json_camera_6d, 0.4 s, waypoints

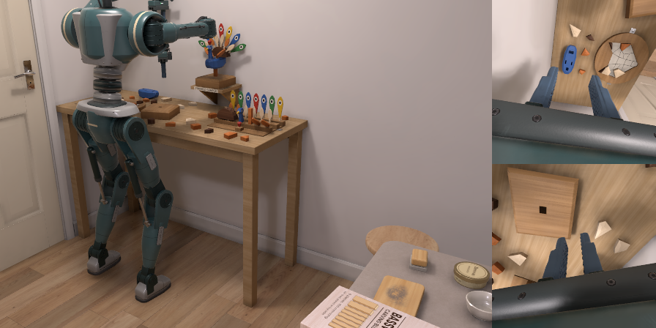R -417 -453 2434, 0 93 36, -14 -35 93, 20. L -466 -755 2581, 0 94 35, -56 29 -78, 45. Base. Camera 643, 0 -93 -36
{"right": {"position": [-0.417, -0.453, 2.434], "rotation": [-0.990, 0.051, -0.133, -0.142, -0.351, 0.925], "gripper": 0.020}, "left": {"position": [-0.466, -0.755, 2.581], "rotation": [0.828, 0.197, -0.524, -0.560, 0.289, -0.776], "gripper": 0.045}, "base": [0.000, 0.000, 0.000]}

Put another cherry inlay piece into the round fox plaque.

{"right": {"position": [-0.417, -0.453, 2.434], "rotation": [-0.990, 0.051, -0.133, -0.142, -0.351, 0.925], "gripper": 0.020}, "left": {"position": [-0.466, -0.755, 2.581], "rotation": [0.828, 0.197, -0.524, -0.560, 0.289, -0.776], "gripper": 0.045}, "base": [0.001, -0.066, 0.001]}
